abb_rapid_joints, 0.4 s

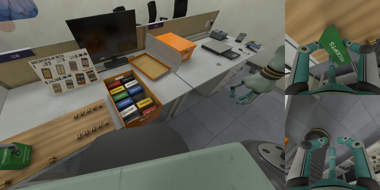R joints 57 100 -54 111 -120 113 -54, 291 -543 230, -2 1 -100, -86 -50 1, 28, tips 0 -22 147, 19 11 147, -19 11 147. L joints 87 103 -103 103 -119 89 -96, 257 608 104, 0 0 -100, 34 -94 0, 47, tips 0 38 147, 23 -15 145, -23 -16 145. Torso joints 347. Base. Head -10 52. Camera 97 -13 624, 60 -11 -79, -17 -98 0
T_ROB_R: MoveAbsJ [57.2,100.0,-53.9,111.5,-119.8,112.7,-53.8], vmax, fine, tool0;
T_ROB_R: g_MoveTo 28.2;
T_ROB_R: Set_thumb [0.0,-22.1,146.8];
T_ROB_R: Set_index [19.2,10.9,146.6];
T_ROB_R: Set_middle [-19.2,11.0,146.6];
T_ROB_L: MoveAbsJ [87.5,102.8,-103.2,103.0,-119.3,88.8,-95.6], vmax, fine, tool0;
T_ROB_L: g_MoveTo 46.9;
T_ROB_L: Set_thumb [0.0,38.3,146.9];
T_ROB_L: Set_index [23.0,-15.5,145.2];
T_ROB_L: Set_middle [-23.4,-15.9,145.3];
Set_torso [346.6];
Set_base [0.0,0.0,0.0];
Set_head [-10.0,52.0];

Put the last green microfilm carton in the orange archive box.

T_ROB_R: MoveAbsJ [57.2,100.1,-54.1,111.5,-119.7,112.5,-53.7], vmax, fine, tool0;
T_ROB_R: Set_thumb [0.0,-21.5,146.8];
T_ROB_R: Set_index [19.2,11.0,146.5];
T_ROB_R: Set_middle [-19.5,11.2,146.6];
T_ROB_L: MoveAbsJ [87.1,104.5,-87.4,104.9,-124.5,108.9,-104.6], vmax, fine, tool0;
T_ROB_L: g_MoveTo 31.8;
T_ROB_L: Set_thumb [0.0,22.3,142.0];
T_ROB_L: Set_index [19.9,-2.7,141.2];
T_ROB_L: Set_middle [-22.4,-4.6,142.7];
